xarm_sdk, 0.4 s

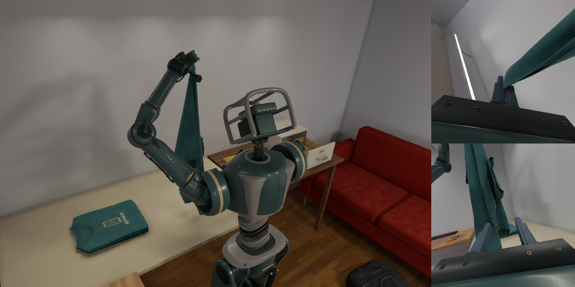R 458 -189 1019, 31 91 26, 95 -32 1, 50. L 475 39 1664, 70 -71 -4, 54 57 -63, 2. Base. Camera -682 723 1944, 72 -52 -46, -57 -82 5
right.set_servo_cartesian([458.0, -189.2, 1019.2, 2.3, -74.8, -111.2])
right.set_gripper_position(384)
left.set_servo_cartesian([475.4, 39.4, 1663.6, -93.8, 51.2, -138.3])
left.set_gripper_position(19)
base.move(0.0, 0.0, 0.0)

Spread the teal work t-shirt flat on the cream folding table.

right.set_servo_cartesian([447.9, -141.3, 1018.4, 1.0, -71.3, -111.3])
right.set_gripper_position(422)
left.set_servo_cartesian([475.2, 39.4, 1663.9, -93.7, 51.2, -138.3])
left.set_gripper_position(0)
base.move(-0.1, 0.0, 0.0)
